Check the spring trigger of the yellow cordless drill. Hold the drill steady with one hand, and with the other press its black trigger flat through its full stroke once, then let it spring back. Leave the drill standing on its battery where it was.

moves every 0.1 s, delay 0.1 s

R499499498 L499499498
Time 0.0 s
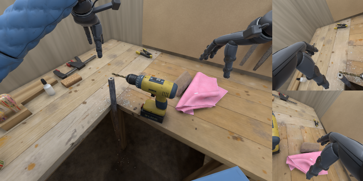C545 R573566343500600500477500597096t517487622i529606624m506607625r482607621e634554279 L466557362500600500523500403096t517513622i529394623m506393625r482393621e418544291

Lm500502500
Lm500519499r501511502
Lm500544486r504542495
Li500501500m500556464r505564468
Lm500544457r504554450
Lm500521467r501527455
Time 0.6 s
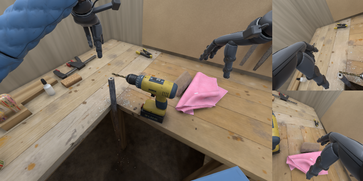C545 R573566343500600500477500597096t517487622i529606624m506607625r482607621e634554279 L466558362500600500523500403076t517513622i529395624m506445602r487447606e418544291

hold
Lm500502493r500501492
Li500501501m500500495r500499494
R494497497500503500500t500503501i500498501m500499500r500499500 L504498491501500496500t500494502i499511502r500499496e494500498
R485495494500507501500t500509503i500495502m500497501r500498500 L511499479501499491500t500489502i498517502e485499495
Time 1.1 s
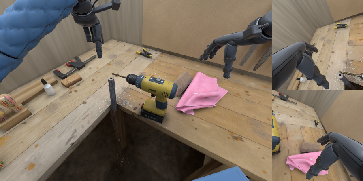C545 R573566343500600500477500597096t517487622i529606624m506607625r482607621e634554279 L466558362501600500523500403070t517513622i529395624m506457576r487460568e418544291

R476493492501510502500t500505502i500497501m500498500 L517502468501498487500t500488501i499514500e478499492
R471491490501512502500t500516504i499491503m500494501r500498500e478506532 L522505460501497483500t500489500i499510499e479506492
R469491490500513502500t500497499i500501499m500499499e477497532 L524507457500497481500t500490500i499509500e483518494
R469492490500514502500t500496499i500502499m500501499e477491531 L525511457500498481500t500488500i499513500e488527494
R469494489500514502500t500492498m500500499r500498500e475488530 L525514458501498481500t500487500i499512500
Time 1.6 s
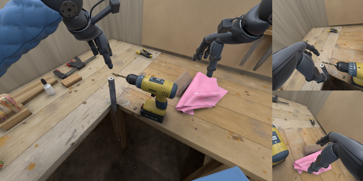C545 R559562340496600501498499600086t517497625i528597626m506602625r482604621e625557292 L479560343529596503527495404043t517496624i527416625m506456575r487460567e408547288

R468495489500514502500t500498500r500499500e476483528 L524517459501497481500t500489500i499512500
R467496489500513502500i500503499m500497500r500498500e479471523 L523521461501497481500t500491500i499510500
R468497489500513502500t500499500i500504499r500499500e481462518 L523525463501498482500t500492500i500505500
R469500489500514503500t500501500r500497500e479463516 L521531466500498482500t500492500i500504500
R469504490501514503500t500512503i500498501m500496501r500497500e474467516 L520537470500498481500t500502500i500502500
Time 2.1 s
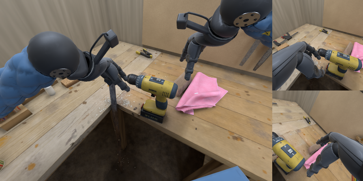C545 R542561334493600502524499597091t517492623i528599626m506601624r482602621e613544306 L493572323560580507528487405020t517481624i525432625m506456575r487460567e404566283

R475508493501513502500t500501500i500500499m500498500e477477514 L515537479501498483500t501489498i499515496m500500499r500500498
R483512495500510502500t500508502i500497501m500497501e482487509 L509532489501498487500t500498500i500501500m500500501r500500499
R491510496500506501500t500521501i500491501m500494500 L505522495501499492500t499495500
R497504498500503501500t500499499i500500499m500499500 L502509498500500496500t500492498i500503499m500500499
Rt500511501i500492501m500495500 L500500499500500499500t499499500i500497500m500500499r500500501
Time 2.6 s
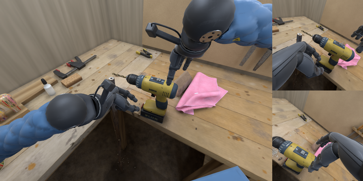C545 R533566332491599505542499591070t517508626i528593627m506596625r483599621e603533312 L500588315577563510527482406013t517475624i525435625m506456575r487460566e402588271

Rt500485497i501506498m500504500 Lm500500499
Rt500490498m500503500 Lt500503501m500500501
L500499499i500497501
hold
R499497497 L500498499
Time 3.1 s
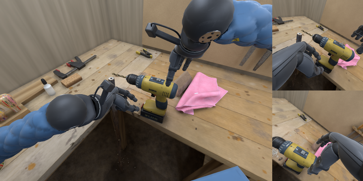C545 R532566332490599505542500591086t517496624i528598625m506598625r483599621e603534312 L500588315577563510527481406012t517474623i525433625m506456575r487460567e402589270

hold
hold
hold
R499507500t500501500r500497500e501498499 L501509505500499492500
R499515500t500509501i500495501m500498500r500495500e504495497 L504518512501498484500
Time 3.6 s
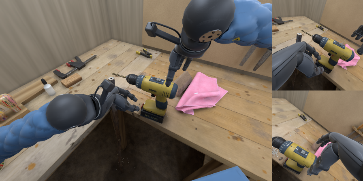C545 R532566332490599505542500591087t517495624i528598625m506598625r483599621e602533312 L500588316578562510527481406012t517474623i525433625m506456575r487460567e402589271

R498519500t500502500i500497500r500498500e501496498 L506523518501497481500
R498520500t500505501i500497501r500496500e499497499 L509521522501497481500
R498521500t501518501i499490501m500494500e499499500 L511518523502497481500
R498521500500499500500t500503500i500497500m500496500r500495500e500499500 L514516523502497481500
R498519500t500499499i500499499m500495500e497496500 L517511519501496481500
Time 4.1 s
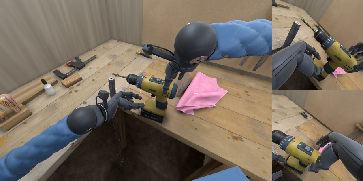C545 R531578333490599504542500591068t517508625i527590626m506594625r483593621e603531312 L506598327594531515523474406012t517474623i525433625m506456575r487460567e404602258

R498515499t500495499i500501499m500495500r500496500e497494500 L517506514501496483500
R499510498t500499499i500498499 L515502508501498489500
R499507499t500507500i500496500m500498500r500498500 L511500503
R499503500t501523498i499488500m500494499 L506497501
Rt500503500i500497500m500498500 L502499499
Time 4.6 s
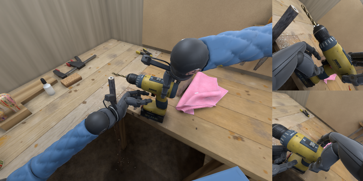C545 R531584333490599504541500591064t517508624i527588625m506589625r484589621e603530311 L514600333598511518521470407012t517474623i525433625m506456575r487460567e414611254

Rt500494500i500502500m500501500
Rt500497500i500501500m500498500r500497500
Rt500498500m500495500r500495500
Rt500498500i500501500m500495500
Rm500495500r500495500
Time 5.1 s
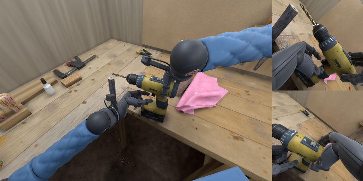C545 R531584333490599504541500591059t517509624i527585625m506583625r484585621e603530311 L514600333598512518521470407012t517474623i525433625m506456575r487460567e415611254

Rt500499500i500500499m500499500r501494500
Rt501518498i499490499m500495499
Rt503537493i498480498m500490498
Rt504546486i498474496m500486497r500493499
Rt504542487r501492499
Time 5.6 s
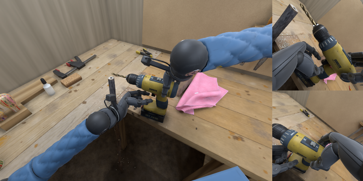C545 R531585333490599504541500591051t517514623i527582624m506582624r484581621e603530311 L514600333598512518521470407012t517474623i525433625m506456575r487460567e415611254

Rt505545485i498473494m500482496
Rm500481496
hold
Rm500482496
hold
hold
hold
L499498498
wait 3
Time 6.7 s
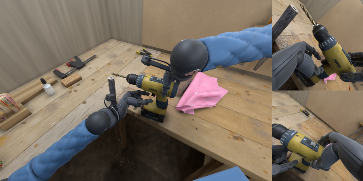C545 R531585333490599504541500591050t517514624i527581624m506581625r484580621e603530311 L514600333598512518521470407012t517474623i525433625m506456575r487460567e415611254

L502499498
L505499497
L506499496
L506498496
R498498499 L507498495
R497498499 L509498494
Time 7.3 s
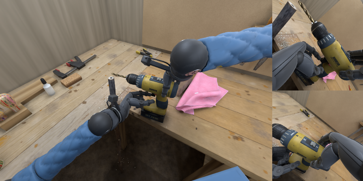C545 R531585333490599504541500591050t517514624i527581624m506581625r484580621e603530311 L516600332598512519521470407013t517474623i525433625m506456575r487460567e417612254

R496498499 L511498492i500501500
R495498500 L512498491e509500499
R494498500 L512498491i500503499
R493498500 L514498490i500505499
L514498492i499508499
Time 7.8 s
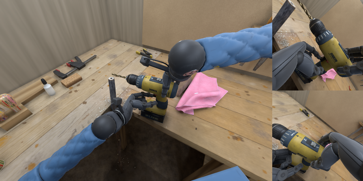C545 R531585333491600504542500591050t515515624i527581624m506581625r484581621e602530312 L518601331597512521523470407015t517474623i526428626m506456575r487460567e420614252

Li499511499
Li499513498
Li499514498
R494498500 Li499515497
Li499517497
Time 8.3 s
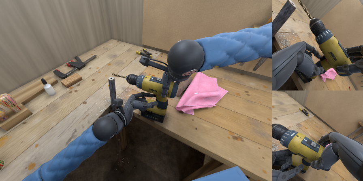C545 R530585333491600504543500591050t515515624i527581624m506581625r484581621e602530312 L519600330597512522525471408016t517474623i526426626m506456575r487460567e421615252

Li499518497
L513498493i498519497
Li498519496
Li498520495
Li498521495
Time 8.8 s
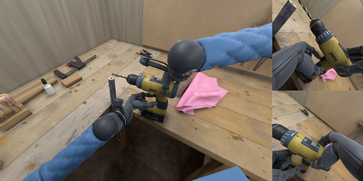C545 R531585333491600504543500591050t515515624i527581624m506581625r484581621e602530312 L518600331597512522525471408015t517474623i526428626m506456575r487460567e422615251

hold
Li498522494
Li498523493
hold
Li498524493
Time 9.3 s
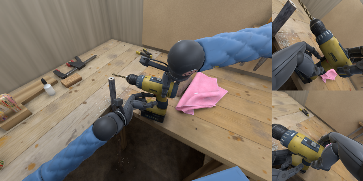C545 R531585333491600504543500591050t515514624i527581624m506581625r484581621e602530312 L518601331597512523525470408015t517474623i526429626m506456575r487460567e422615251

Li498524492
Li498525492
hold
Li498526491
hold
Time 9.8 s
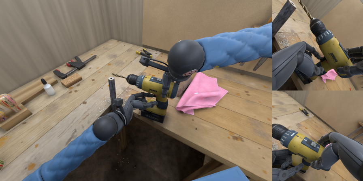C545 R531585333491600504543500590050t515514624i527581624m506581625r484581621e602530312 L518601331597512523525470408014t517474623i526430626m506456575r487460567e422615251

Li498527491
hold
Li498527490
Li498527490
Li498528490
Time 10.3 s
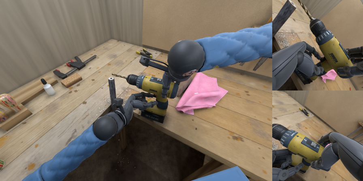C545 R531585333491600504543500590050t514514624i527581624m506581625r484581621e601530312 L518601331597512523525470408014t517474623i526431625m506456575r487460567e421615252

hold
hold
R494498501 L507497493i498528489
R495498501 L501497497
R497499500 L495497500i498527489
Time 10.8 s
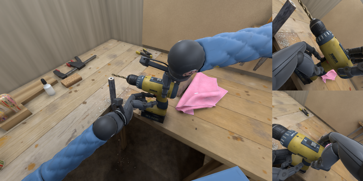C545 R530585333491600504542500591050t514514624i527580624m506580625r484581621e601530312 L518601331597512522525470408013t517474623i525433625m506456575r487460567e421614252

R498499499 L492496501
R499499498t507546484m500483496r500493499 L488498504i500500501
R500499498t504536490i498480497m500487497r500495499 L483499506i502481508
Rt501513499i499493500m500496500r500498500 L482499500i502477509
Rt500499500i500501500m500501500r500501500 L482498493i502482505
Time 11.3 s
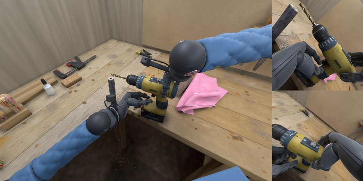C545 R531585333490599504541500591050t515514624i527580624m506580625r484580621e602530312 L513600334598512519521470407003t517474623i524451619m506456575r487460567e414611254

Rt500499500i500501500m500501500r500502500 L483498484i501491502e480497489
Rr500501500 L482497477t500502500i501495501
R499495498t500500499i500501500m500501500r500501500 L483497472t500507500i501492501
R500490498t500494500i501506500m500506500r499506500 L485496470t500503500i500497500
R501482498t501487499i501513500m500513499r499512500 L487495470t500507500i501494500
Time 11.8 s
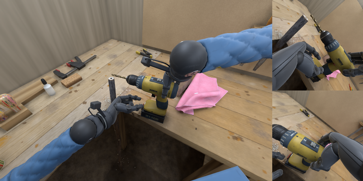C545 R531585333490599504541500591055t515511624i527583625m506583625r484582621e603530312 L503600325598512519521470407015t517475623i525431625m506456575r487460567e405611246

R502475498t502495500i501507500m500507499r499506500 L489494471t500502500i500499500
R502469498t501495500i501507500m500507500r499507500e502484494 L492494473t500507500i501493500
R503465497t501494500i501508500m500508500r499509500e502475490 L493495477t500511500i501489500
R503464497t500488500i501510500m500513500r499513500e503475489 L494495482t500516500i502485500
R503465497t501486499i501508500m500512500e502478489 L496496485t500514500i501487500
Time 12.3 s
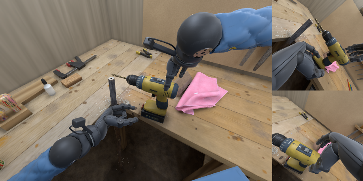C545 R532571332490599504541500591078t516501623i528595625m506595625r483594621e604522308 L498598311598512519521470407028t517484623i526423625m506456575r487460567e398612234

R503470498i501506499r499508500e501479489 L498497491
R502477498e501484491
R501487499
hold
hold
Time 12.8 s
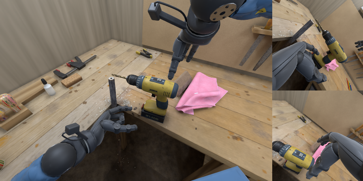C545 R533558332490599504541500591096t517488622i529606624m506607625r482607621e606513303 L497597307598512518521470407048t517498623i527410625m506456575r487460567e397611232

R500499498
hold
hold
hold
hold
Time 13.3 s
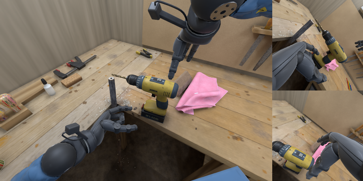C545 R533558332490599504541500591096t517488622i529606624m506607625r482607621e606513303 L497596307598512518521470407048t517498623i528410625m506456575r487460567e397611232

hold
hold
hold
hold
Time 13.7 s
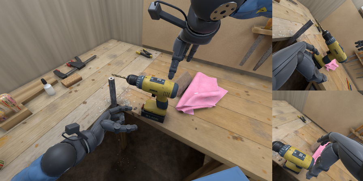C545 R533558332490599504541500591096t517487622i529606624m506607625r482607621e606513303 L497596307598512518521470407048t517498623i528410625m506456575r487460567e397611232

hold
hold
hold
hold
hold
hold
hold
L500499499
done
